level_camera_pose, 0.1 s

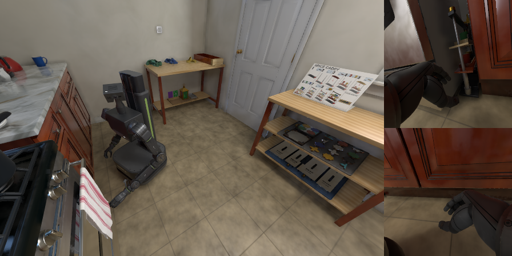R -889 1177 1038, 25 71 -66, -93 0 -36, 24, tips 13 21 104, 18 58 106, 3 58 105, -11 58 103, -23 60 91. L -606 1145 543, -65 73 -21, 26 47 85, 40, tips 13 -13 105, 18 -66 105, 3 -66 105, -10 -66 102, -23 -68 92. Base. Camera 1319, 1 60 80, 100 -1 0
R278794510525571434407500464024t500500500i500500500m500500500r500500500l500500500 L349786386435573479526547585040t500500500i500500500m500500500r500500500l500500500 B500500500

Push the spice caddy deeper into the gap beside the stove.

L350785387435573479526547584040t500499500
